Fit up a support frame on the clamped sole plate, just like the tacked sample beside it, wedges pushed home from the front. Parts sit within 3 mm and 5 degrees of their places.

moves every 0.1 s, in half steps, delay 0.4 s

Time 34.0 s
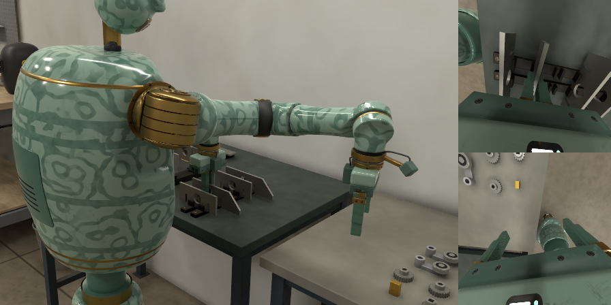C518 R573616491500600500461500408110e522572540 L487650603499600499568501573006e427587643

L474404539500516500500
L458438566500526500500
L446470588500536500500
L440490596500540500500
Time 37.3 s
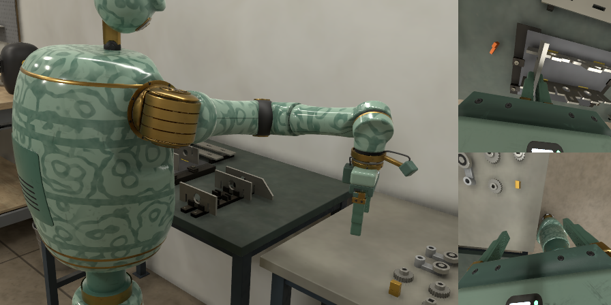C518 R573616491500600500461500408110e522571540 L422629712500600500573500432006e383561652

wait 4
L501500499499500501500
L503506497
L503512497499498501500
L500516497
L499518499
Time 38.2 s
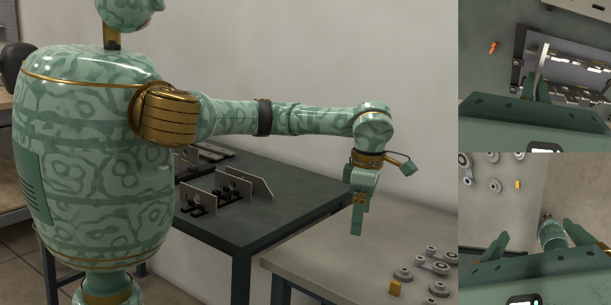C518 R573616491500600500461500408110e522571540 L422629711500600500573500432006e383561652

L499518499
L499518499
L499516499
L499518499
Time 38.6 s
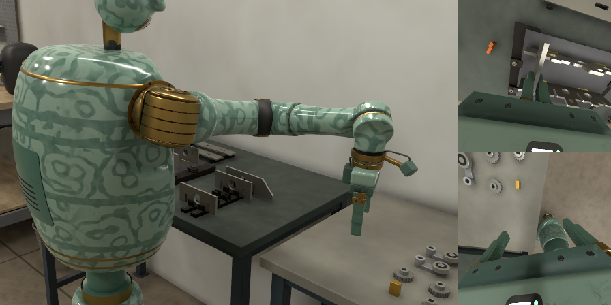C518 R573616491500600500461500408110e522571540 L423632711499600499574500432006e384562652

L499518499
L500518497
L499518499
L499518499
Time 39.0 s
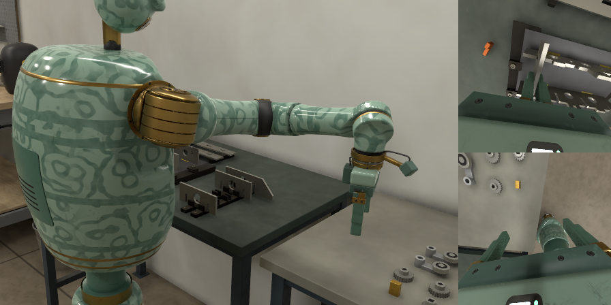C518 R573616491500600500461500408110e522571540 L423637711499600499574500432006e385564652

L500516497
L500516497
L499514499
hold
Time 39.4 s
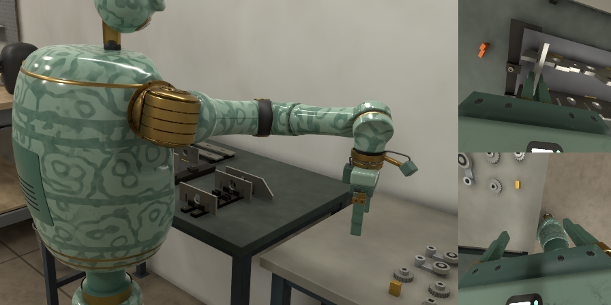C518 R573616491500600500461500408110e522571540 L423642711499600499574500432006e387566652

L499502499
hold
hold
L500496500
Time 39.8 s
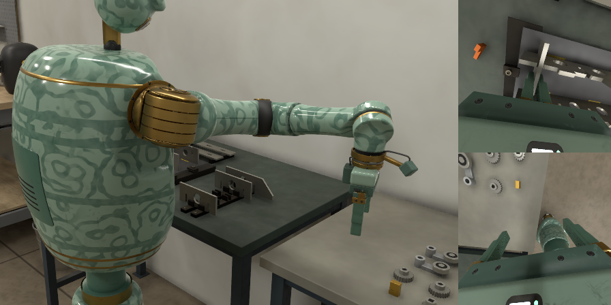C518 R573616491500600500461500408110e522571540 L423646711500600499574500432006e388568652

hold
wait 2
L499500499500500500516
hold
hold
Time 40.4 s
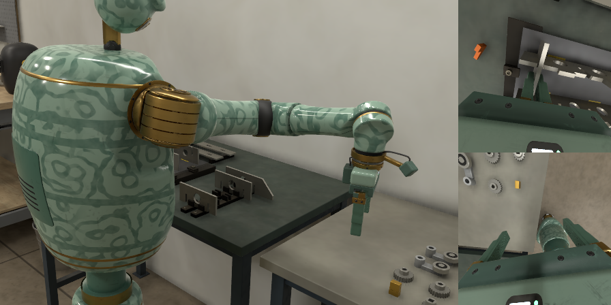C518 R573616491500600500461500408110e522571540 L423646711499600499574500432006e388568652

hold
hold
L499484499
L500464497
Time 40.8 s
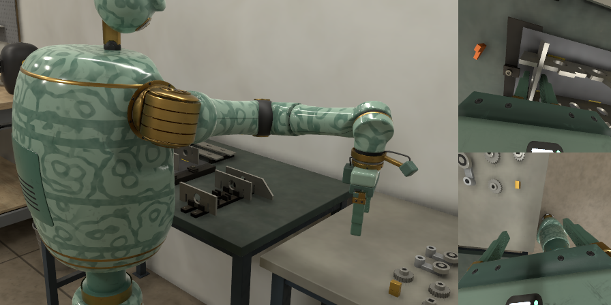C518 R573616491500600500461500408110e522571540 L423646711499600499574500432022e388568652

L502438493500502500500
L505418487500504500500
L518422464500514500500
L533444433500524500500
L541470413499532501500
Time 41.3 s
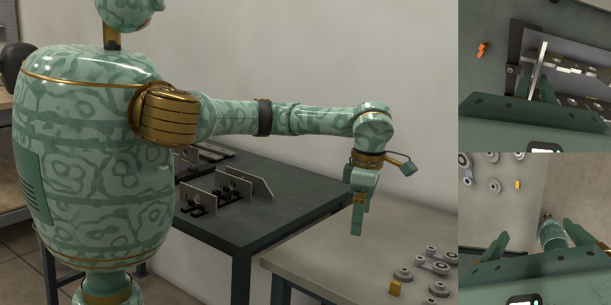C518 R573616491500600500461500408110e522571540 L423641711499600499574500432022e387567652

L547488405497534500500
L549498403497536500500
L547500402499536499503
L549500401499538499500
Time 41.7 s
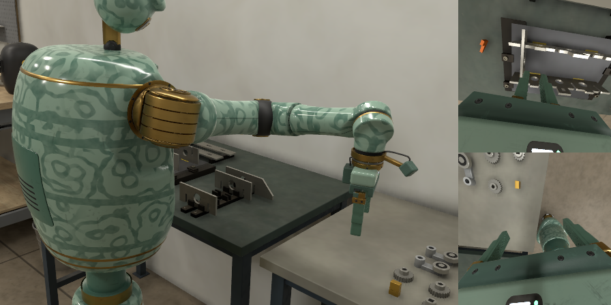C518 R573616491500600500461500408110e522571540 L428627701499600501564501424022e378560650

L549500401499536501500
L550500399499536501500
L550502402499536499500
L549502401499538499500
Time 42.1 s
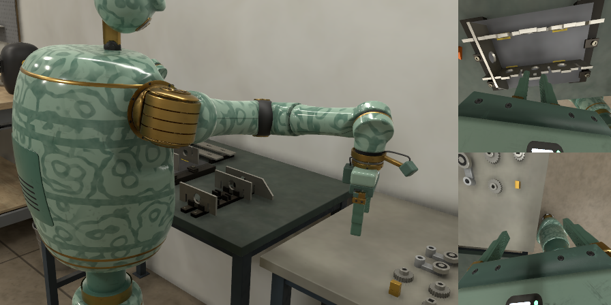C518 R573616491500600500461500408110e522571540 L438626681500600501542501409025e374560649

L549500401497536500500e542498512
L549500401497536500500
L550500402499536501500
L547500402500536500500
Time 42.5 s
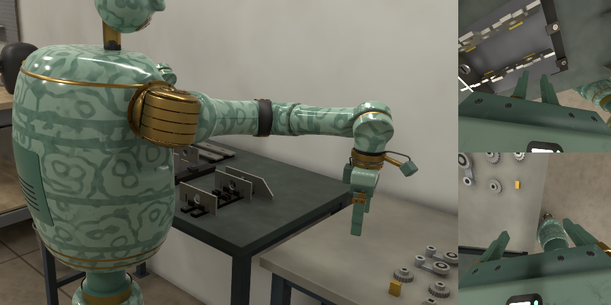C518 R573616491500600500461500408110e522571540 L448626660500600501516501401025e376560650

L547500402499536499500
L547500402499536499500
L550500402500536500503
L549500401499536501500
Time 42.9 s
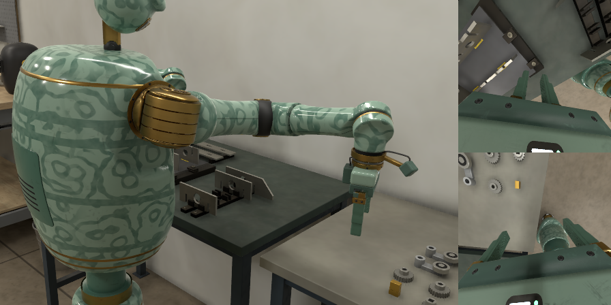C518 R573616491500600500461500408110e522571540 L459626639499600501489501401025e387561652

L549500403499536499500
L547500405499536499500
L546502403500536500500
L541518413500530500500
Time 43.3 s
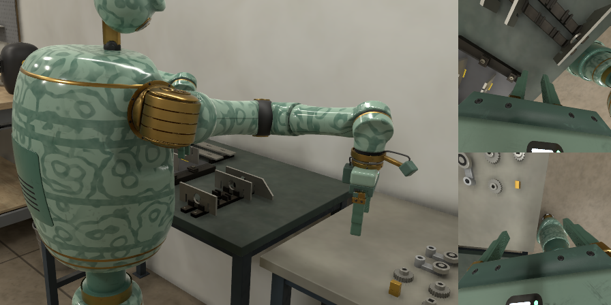C518 R573616491500600500461500408110e522571540 L469626618500600501463501407028e404562654

L534540431499524499500
L521550458499516499500
L507544482499508499500
L502528496
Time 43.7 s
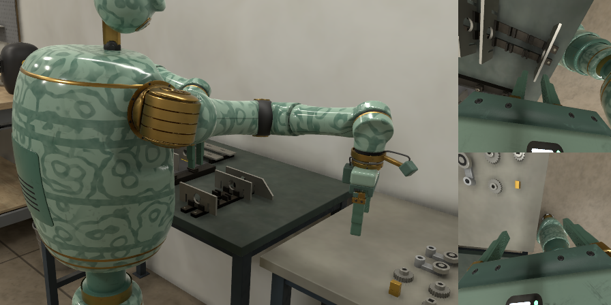C518 R573616491500600500461500408110e522571540 L479627597500600501440501420028e426563649

hold
L500502500
hold
hold
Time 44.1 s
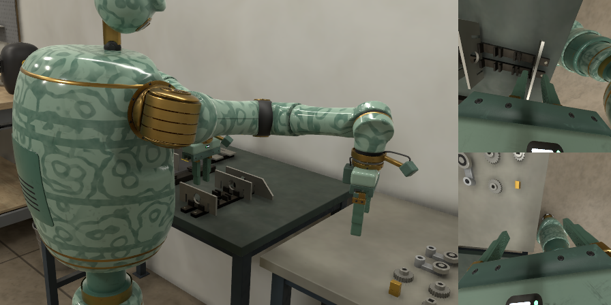C518 R573616491500600500461500408110e522571540 L483636590500600500432500426028e437569644

hold
hold
L499500501
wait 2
L496516501
L494534503
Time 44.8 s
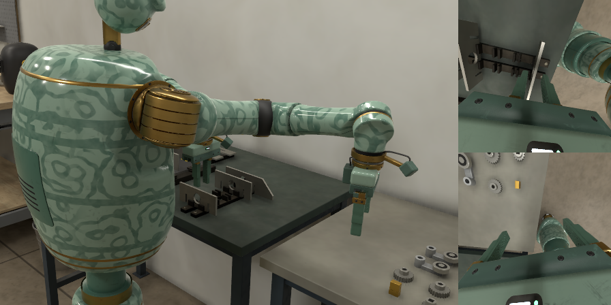C518 R573616491500600500461500408110e522571540 L483637590500600500432500426028e437570644

L494544503500502500500
L496548501
L499542499
L500530500
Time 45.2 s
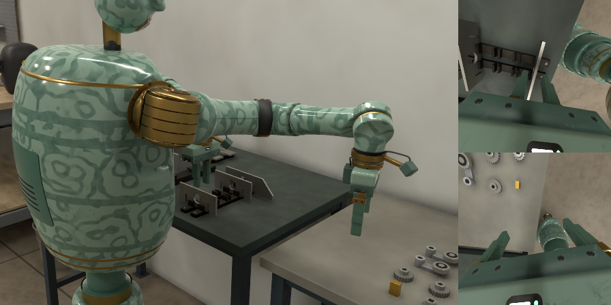C518 R573616491500600500461500408110e522571540 L483639590500600500432500426028e436571644

L500516500
hold
hold
L499498499500500500472
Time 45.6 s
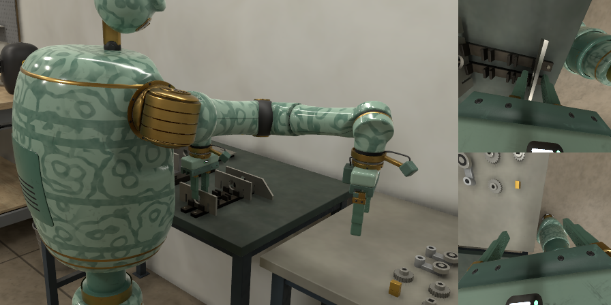C518 R573616491500600500461500408110e522571540 L482648590500600500432500427028e435576643

hold
hold
hold
hold
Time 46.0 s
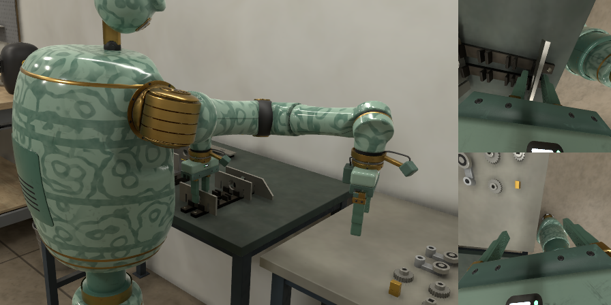C518 R573616491500600500461500408110e522571540 L482651590500600500432500427022e435577643

hold
L500476500
L500450500
L499424499
L499404501500498500500
L493396513500494500500
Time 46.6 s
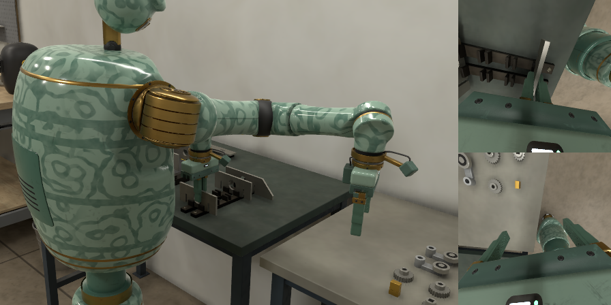C518 R573616491500600500461500408110e522571540 L482650590500600500432500427006e435577643

L485404531500486500500
L473436559500474500500
L463466585500464500500
L457486597500460500500
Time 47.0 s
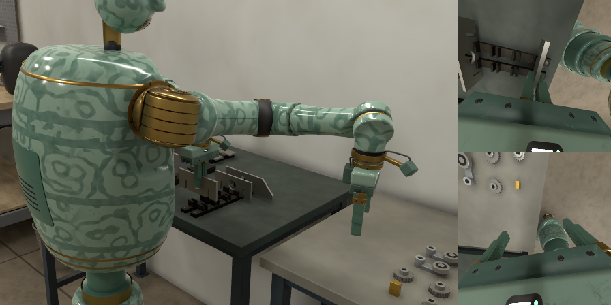C518 R573616491500600500461500408110e522571540 L482636591500600500432500426006e435569645

L457492600500460500500
L457496600501458501500
L457498600501458501500
L457498600501458501500
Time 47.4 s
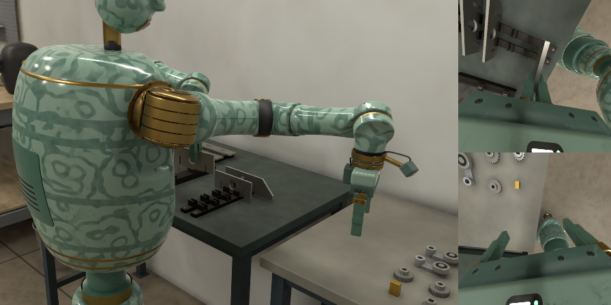C518 R574616491500600500461500408110e522571540 L477622602500600500446500416006e423561651

L457496600500458500500
L457496600500458500500
L457496600501458501500
L457496600501458501500
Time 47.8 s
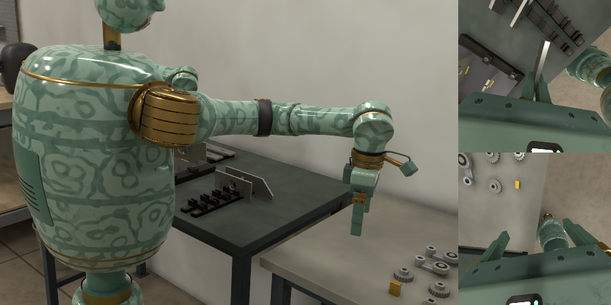C518 R573616491500600500461500408110e522571540 L467622627500600500478500402006e398560654

L457496600500458500500
L455498598501458499500
L455498598503460500500
L457496600501460501500
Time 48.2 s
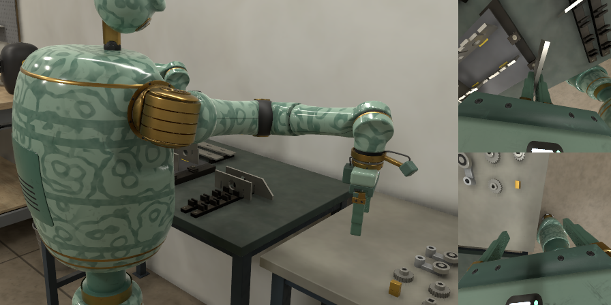C518 R573616491500600500461500408110e522571540 L459622645500600500505500400006e387559653

L458496598500458500500
L458496598500458500500
L458498595503460500500
L463506588503462500500
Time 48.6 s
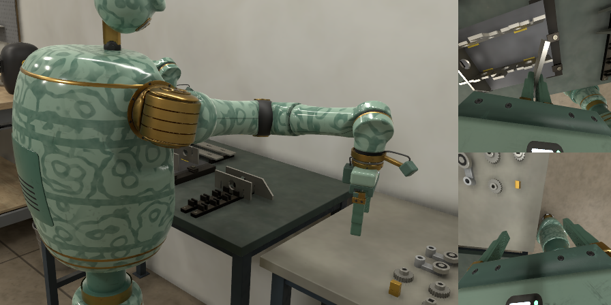C518 R573616491500600500461500408110e522571540 L449622667500600500536500407006e379559651

L469518574501468501500
L484528543501482501500
L495530515
L500518500
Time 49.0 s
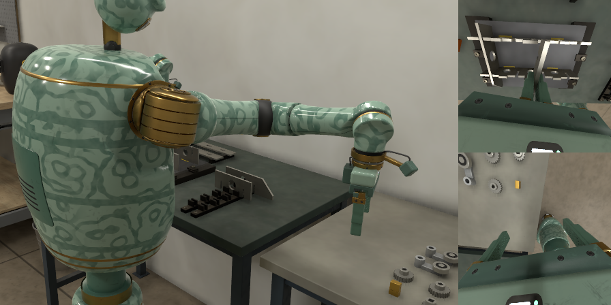C518 R573616491500600500461500408110e522571540 L441622688500600499562499422006e379560651

hold
hold
hold
hold
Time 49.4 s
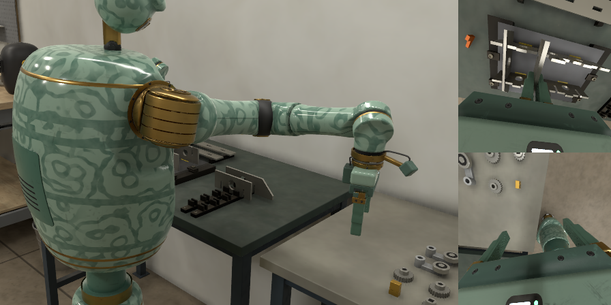C518 R573616491500600500461500408110e522571540 L436629699499600500573500432006e382562651

hold
hold
L500496497
hold
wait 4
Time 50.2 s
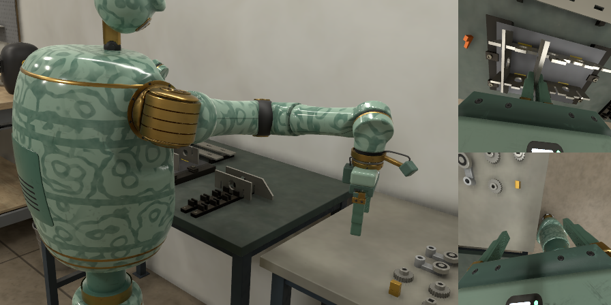C518 R573616491500600500461500408110e522571540 L436629698500600500573500432006e382562651

L500502497
L499508496497500500500
L497512497
L499516499
L499520499
L499520499e503500500
L499518499
L500518500
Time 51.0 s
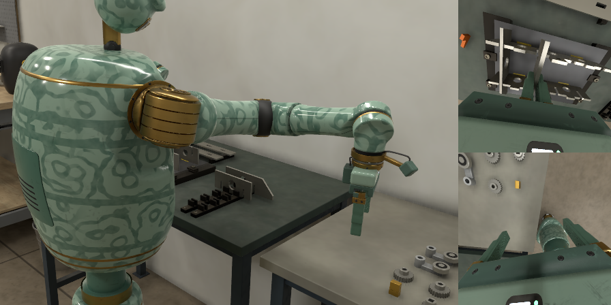C518 R573616491500600500461500408110e522571540 L436631698500600499573499432006e383563651

L500520497
L500520497
L499520499
L499520499
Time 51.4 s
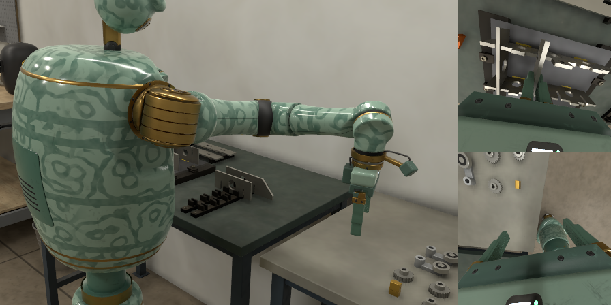C518 R573616491500600500461500408110e522571540 L436636698500600499573499432006e383564652

L500518500
L499518499
L499518499
L500514497
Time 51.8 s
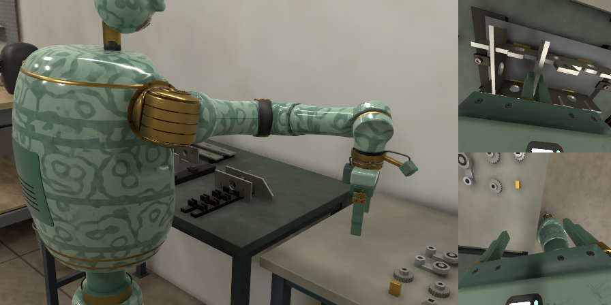C518 R573616491500600500461500408110e522571540 L436641698500600499573500432006e384565652

L500506497
hold
L499504499
L499504499500500500500
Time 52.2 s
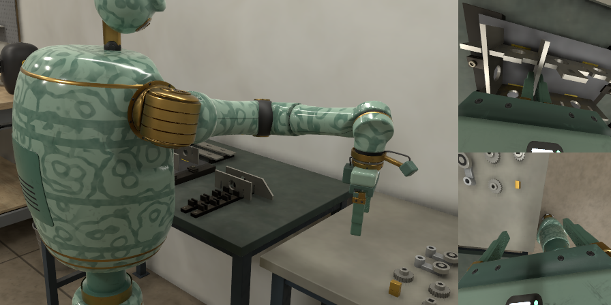C518 R573616491500600500461500408110e522571540 L436646698500600499573499432006e386567652

hold
L500498500
hold
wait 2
L500496500
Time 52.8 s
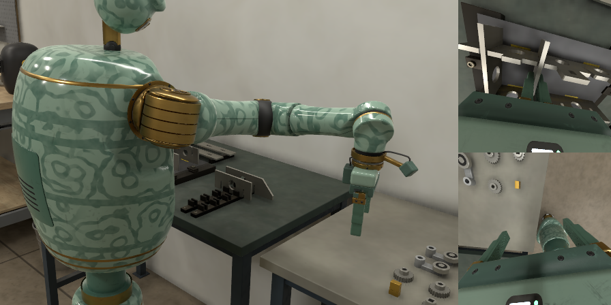C518 R573616491500600500461500408110e522571540 L436646698499600499573500432006e386568652

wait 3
L499496499500500500516
L499498499
hold
L499490499
L499470499
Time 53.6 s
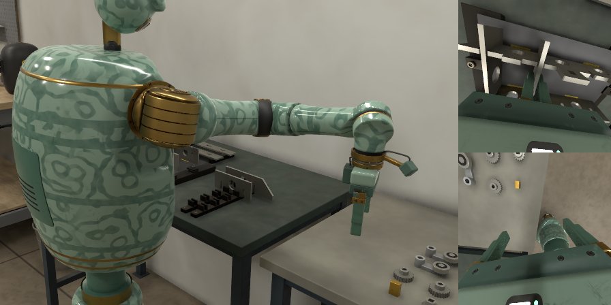C518 R573616491500600500461500408110e522571540 L436646698500600499573500432007e386568652

L503442494500498500500
L509418489500494500500
L525420471500482500500
L546440447500468500500
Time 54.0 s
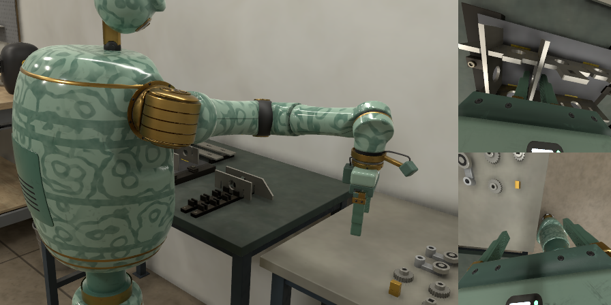C518 R573616491500600500461500408110e522571540 L436645698500600499573500432022e386567652

L562464429500458500500
L571486421499454501503
L572498420497454500500
L575500420499452499500
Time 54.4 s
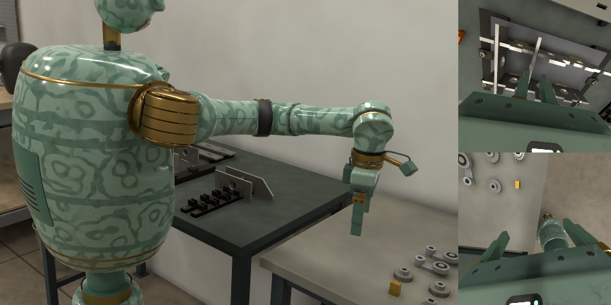C518 R573616491500600500461500408110e522571540 L439631695500600500577500437022e382562651

L574500418500450500500
L573500417500452500500
L572498420499452499500
L574498418499452499500
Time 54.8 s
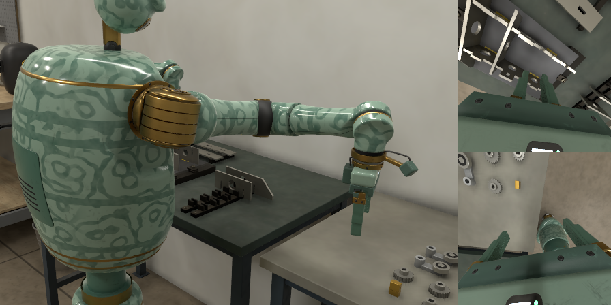C518 R573616491500600500461500408110e522571540 L453626679500600500594500465025e386562652

L574500418499452499500
L574500418499452499503e572510494
L571500418499452501500e577510490
L572498420500450500500
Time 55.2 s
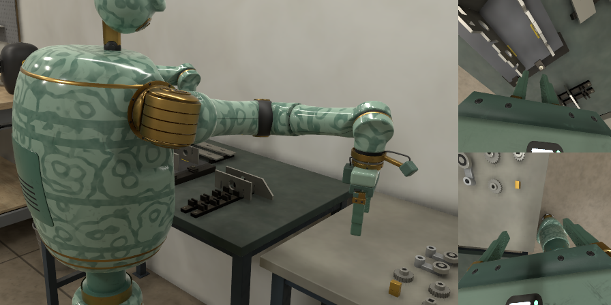C518 R573616491500600500461500408110e522571540 L469626662500600500600500500025e397565653

L574500418499450499500
L572502420499452499500
L564518428500458500500
L552540442500466500500
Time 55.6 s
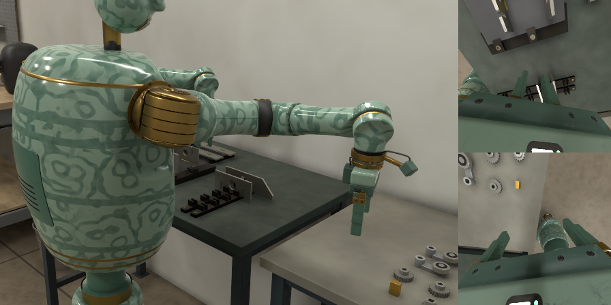C518 R573616491500600500461500408110e522571540 L485626644499600500594501535028e413568652

L533550463499478499500
L515546483500490497500
L502532496501496499500
hold
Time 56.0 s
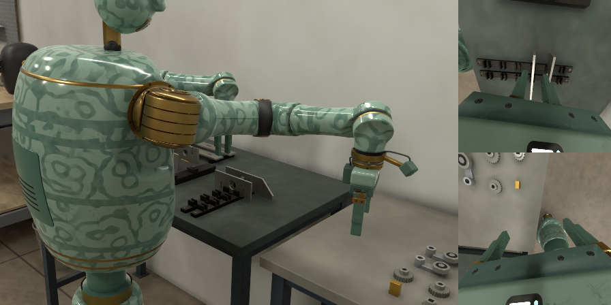C518 R573616491500600500461500408110e522571540 L500628628499600500576501565028e430572647

hold
hold
L500500500
L500504500
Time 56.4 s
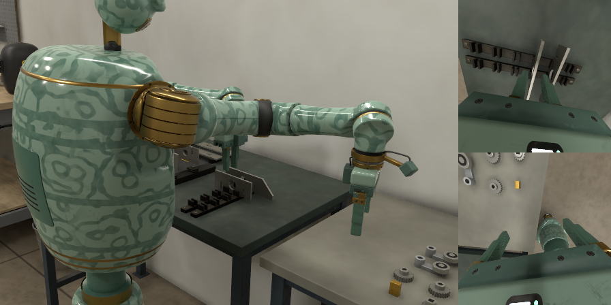C518 R573616491500600500461500408110e522571540 L504637622500600500568500573028e435579643

L501518499
L504534499
L503544497
L503546497
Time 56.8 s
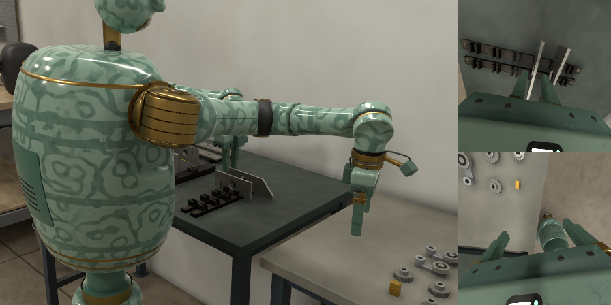C518 R573616491500600500461500408110e522571540 L505638623500600500568500573028e435579643

L501538499
L500528500
L499514499
L499504499
